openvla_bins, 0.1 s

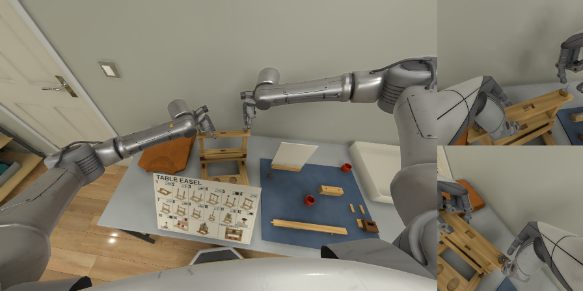R 135 -101 756, 0 85 52, -18 -51 84, 10, tips 15 32 134, 16 69 135, 7 47 80, -11 44 71. L -21 -60 783, 54 67 51, 1 60 -80, 18, tips 14 -25 134, 16 -70 135, 7 -49 68, -11 -47 60. Base. Camera 826, 0 -62 -79

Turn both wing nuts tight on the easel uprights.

128 128 128 130 98 103 27 128 128 128 128 128 128 128 128 128 128 128 128 128 128 128 128 128 128 7 128 128 128 128 128 128 128 128 128 128 128 128 128 128 128
